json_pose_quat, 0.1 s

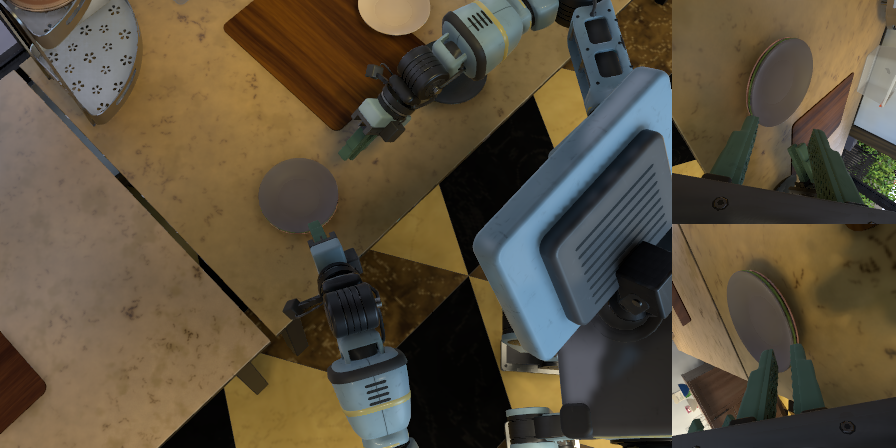R 526 -354 836, 62 43 -66, -54 -38 -75, 13. L 575 -162 892, 27 -73 -63, 25 -58 78, 45. Camera 518 232 2097, 2 -33 -94, -100 -1 -2
{"right": {"position": [0.526, -0.354, 0.836], "rotation": [0.365, -0.807, 0.423, -0.192], "gripper": 0.013}, "left": {"position": [0.575, -0.162, 0.892], "rotation": [0.427, 0.885, 0.174, 0.067], "gripper": 0.045}}

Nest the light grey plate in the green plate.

{"right": {"position": [0.522, -0.356, 0.844], "rotation": [0.366, -0.807, 0.422, -0.191]}}
